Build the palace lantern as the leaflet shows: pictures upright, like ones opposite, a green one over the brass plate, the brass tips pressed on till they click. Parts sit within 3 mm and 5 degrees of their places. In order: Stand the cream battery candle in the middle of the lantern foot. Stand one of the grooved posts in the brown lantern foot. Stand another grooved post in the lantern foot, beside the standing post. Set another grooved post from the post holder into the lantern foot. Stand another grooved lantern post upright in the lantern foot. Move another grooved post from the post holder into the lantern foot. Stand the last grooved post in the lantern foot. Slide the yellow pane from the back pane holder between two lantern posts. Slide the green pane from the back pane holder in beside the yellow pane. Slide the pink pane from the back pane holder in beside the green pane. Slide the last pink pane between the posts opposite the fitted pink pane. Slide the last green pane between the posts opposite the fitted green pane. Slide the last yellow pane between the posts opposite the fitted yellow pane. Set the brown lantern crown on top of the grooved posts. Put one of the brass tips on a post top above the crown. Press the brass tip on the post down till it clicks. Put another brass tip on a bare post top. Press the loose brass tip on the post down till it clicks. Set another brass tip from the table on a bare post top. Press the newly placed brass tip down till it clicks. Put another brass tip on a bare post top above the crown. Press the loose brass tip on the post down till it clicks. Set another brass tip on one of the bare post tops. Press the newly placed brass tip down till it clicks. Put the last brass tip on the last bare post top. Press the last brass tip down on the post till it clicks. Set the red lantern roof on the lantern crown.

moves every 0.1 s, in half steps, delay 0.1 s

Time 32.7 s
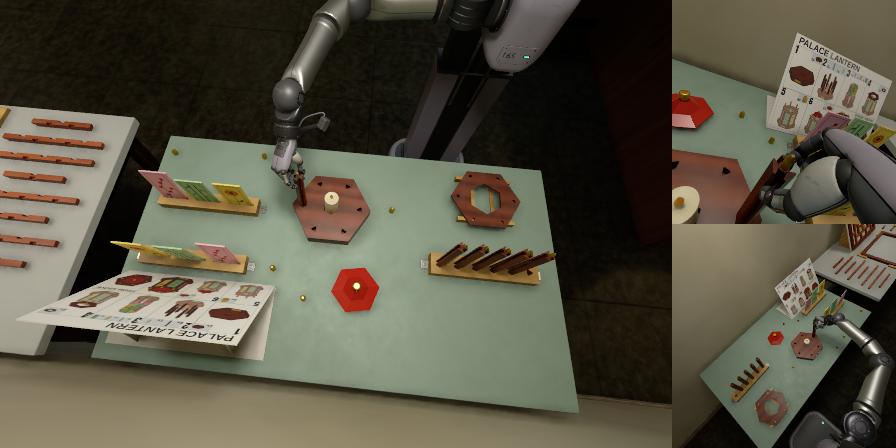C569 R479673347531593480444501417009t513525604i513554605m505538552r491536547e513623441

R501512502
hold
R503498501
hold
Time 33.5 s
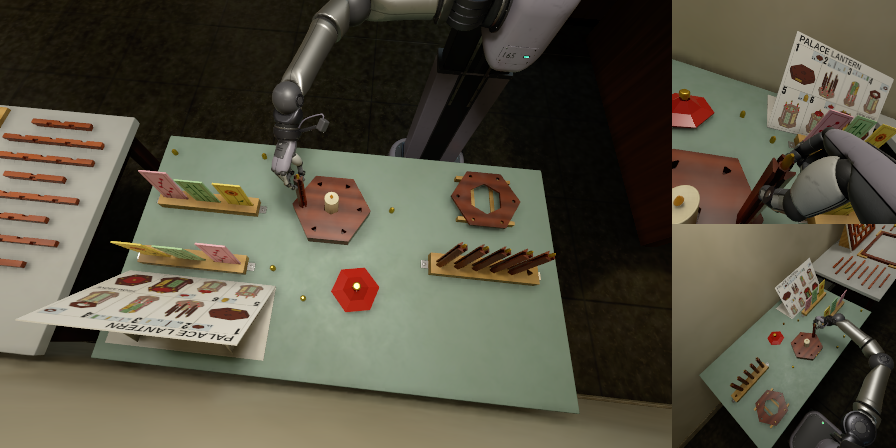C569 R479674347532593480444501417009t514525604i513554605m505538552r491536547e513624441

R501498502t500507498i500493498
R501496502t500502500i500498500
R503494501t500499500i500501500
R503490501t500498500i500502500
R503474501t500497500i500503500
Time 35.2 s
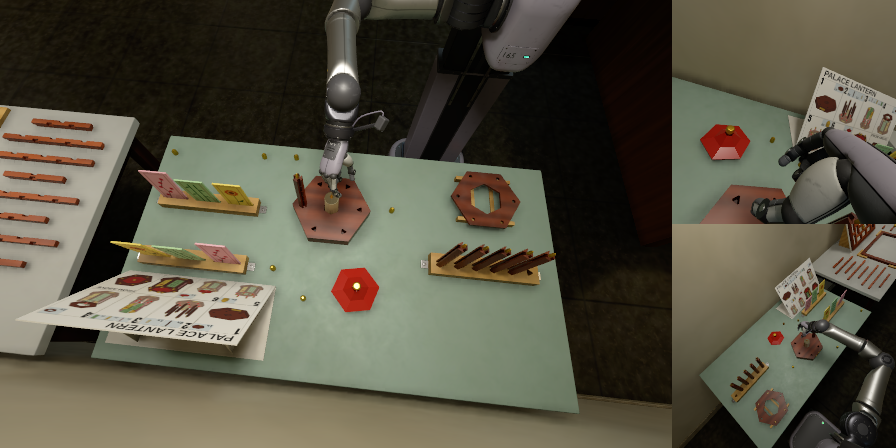C569 R514659335531593480443501418027t513512604i513566605m505537562r492533555e513622438

R648498453498500501500e508502434
R648500453e513502423
R648500453e518504413
R648498453500502500500e525502408
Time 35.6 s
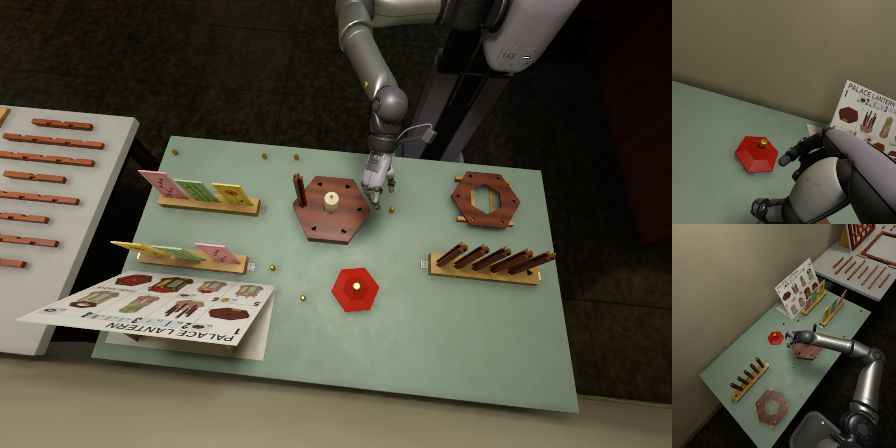C569 R537660328531593479443501418027t513512604i513566605m505537562r492533555e515622427

R648498453
R648498453
R648498453
R648498453e562500392
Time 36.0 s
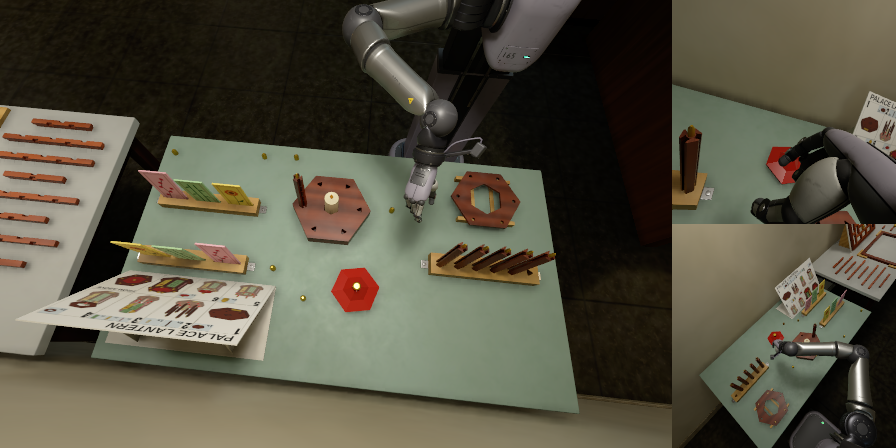C569 R560659320531593479442501418027t513512604i513566605m505537562r492533555e521621411

R648498453e573500394
R648498453498502501500e581504396
R648500453
R648498453
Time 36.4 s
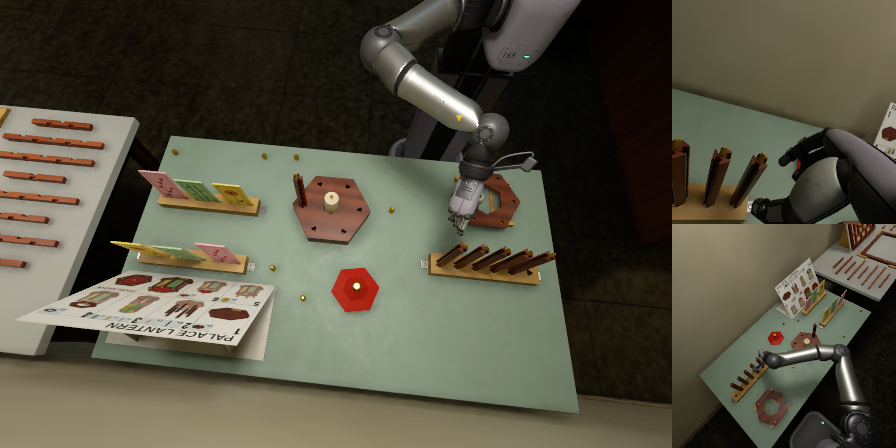C569 R583659312530593479442501419027t513512604i513566605m505537562r492533555e533621394

R647498456
R647498456e618500420
R647498456
R643498456
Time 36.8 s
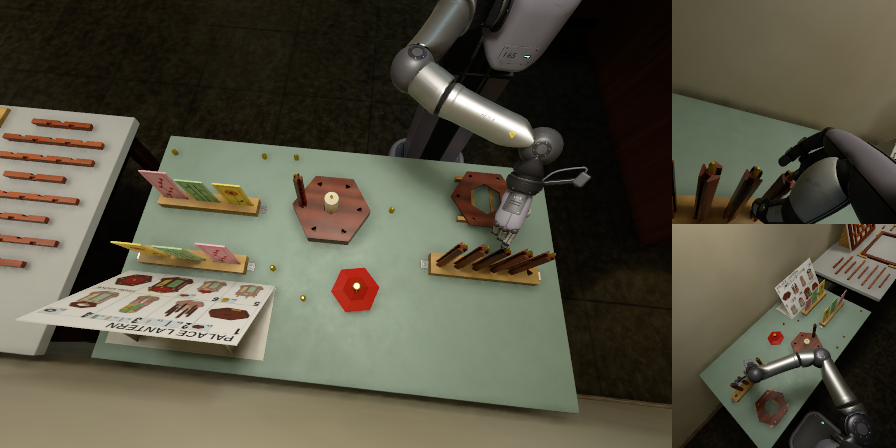C569 R605659305530593479441500419027t513512604i513566605m505537562r492533555e550621381

R633502460
R599514470
R563524484e562516482
R529524493
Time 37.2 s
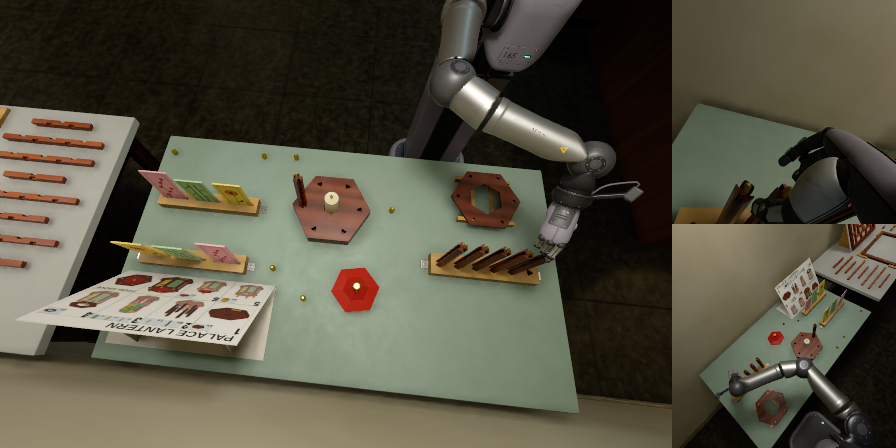C569 R626661298530593479441500419027t513512604i513566605m505537562r492533555e567621375

hold
hold
hold
hold
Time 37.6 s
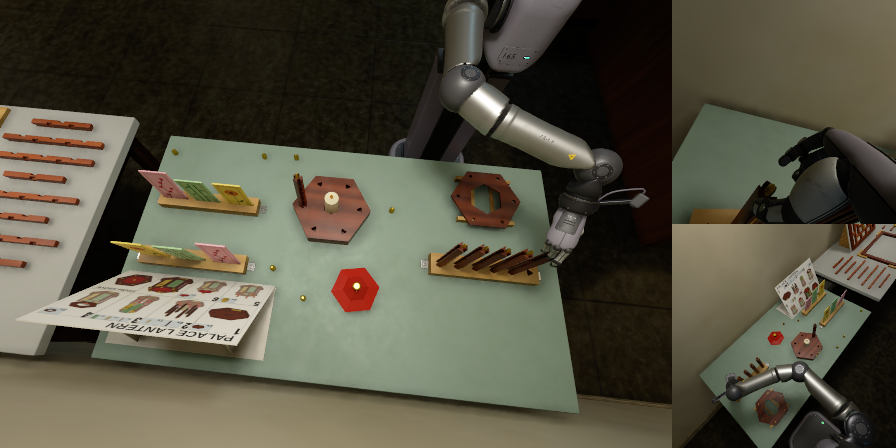C569 R627663298530593478441500419027t513512604i513566605m505537562r492533555e569623375

R502510503t500504500i500496500
R500522504497500499500t500505500
R500538504i500495500
R500544504t500504500i500496500
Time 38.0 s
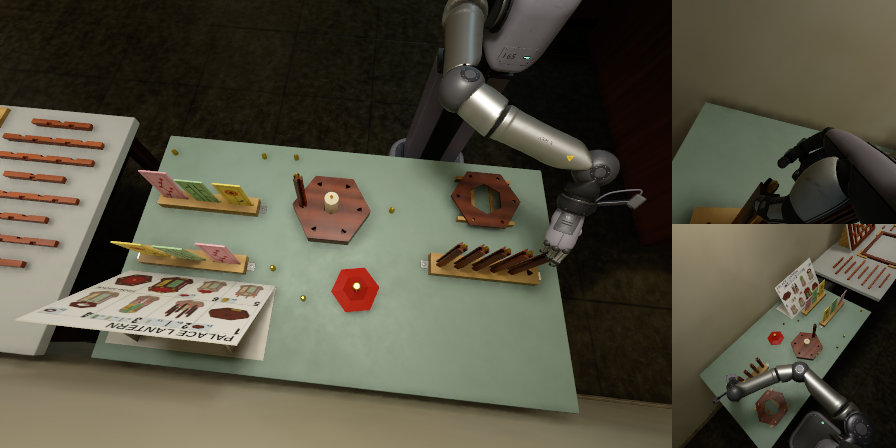C569 R627667298530593477441499419020t513517604i513562605m505537562r492533555e568624375

R501544502t500504500i500496500
R502538503i500496500
R501524502t500504500i500496500
R501512502t500504500i500496500
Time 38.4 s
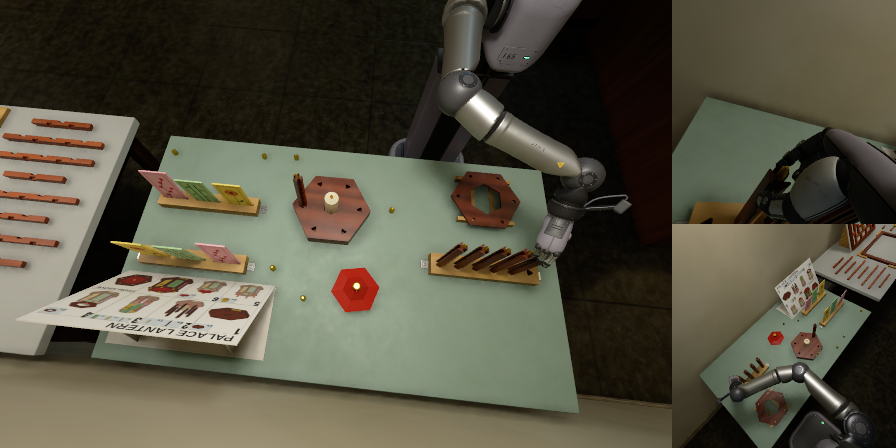C569 R627673298530592477441499419014t513521605i513557605m505537562r492533555e568626375

Rt500504500i500496500
Rt499504500i500496500
Rt499500500i500498500
Rt500503499i500497499
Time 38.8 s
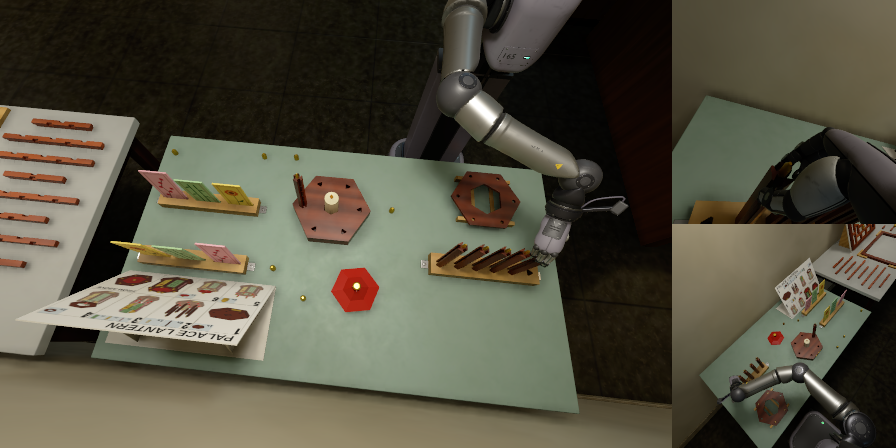C569 R627673298530592477441499419011t513523605i513555605m505537562r492533555e568627375

Rt501508498i501493498m500500498r500500498
R501496502t501512497i501490497m500500497
R501484502t501511497r500500497
R501468502t501511497i502489497m500500497e498494501
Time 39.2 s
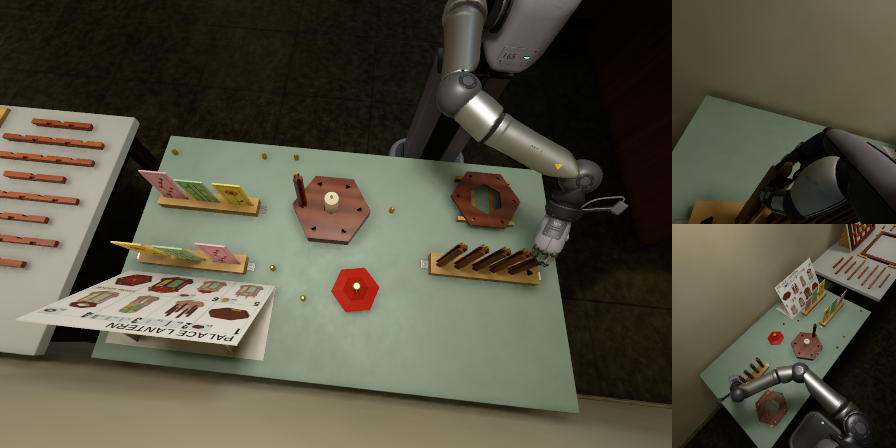C569 R627673298530593477441499419009t513524604i513554605m505537559r492534553e568627375

R502450503500502500500r500500498
R504442510500504500500m500500497r500500498
R512450537500510500500r500500498
R511460566500516500500
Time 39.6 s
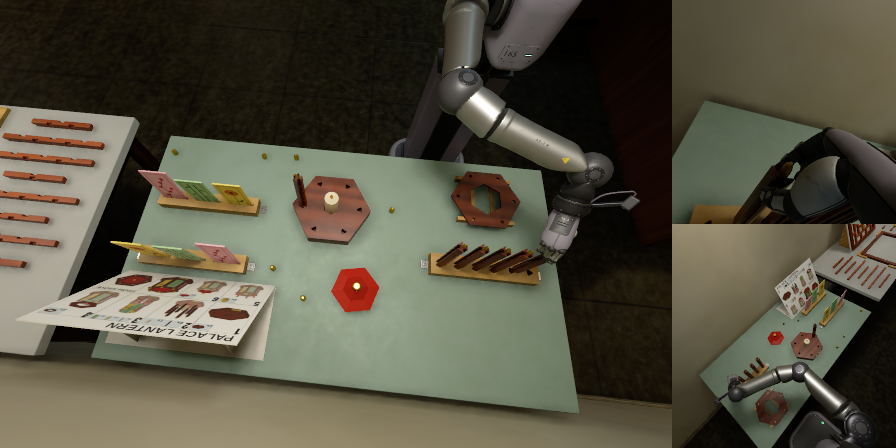C569 R628665299530593477440500420009t513524604i513554605m506537556r492534551e568624375

R479474582500522500500m500500498r500501498
R436484581501524502500e427494520
R394490572501526502500
R373492564500528500500m500501498r500501498
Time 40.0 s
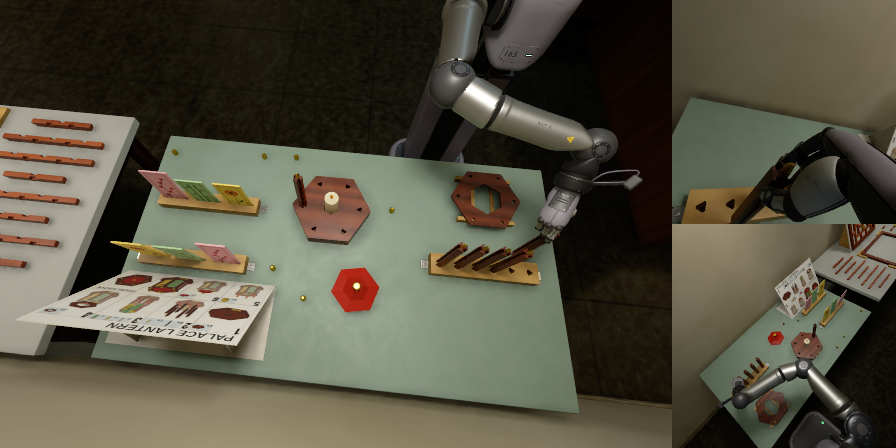C569 R621662311527593473431499428009t513524604i513554605m506537554r492534549e559622378

R366492562500528500500
R363492561500528500500e396498559
R365492560501528502500e399502564
R365492560501528502500
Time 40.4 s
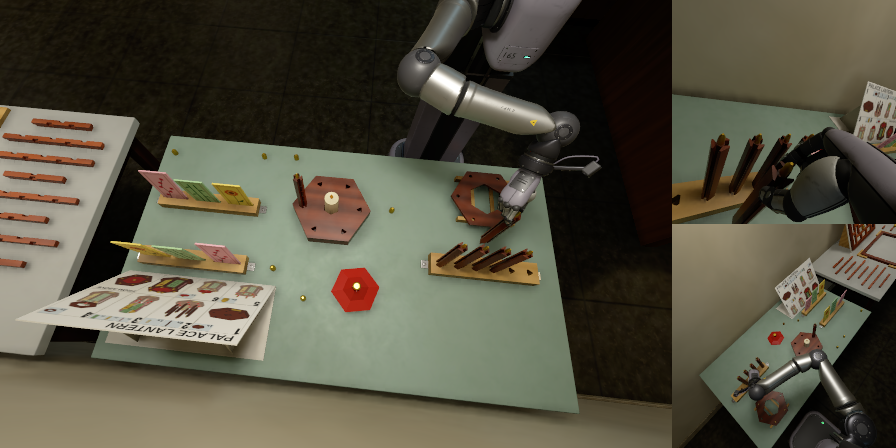C569 R600661321523592469421499439009t513524604i513554605m506538553r492535547e543621386

R365494560501528502500
R365496560500526500500
R367494559500526500500e422502590
R367492559500526500500
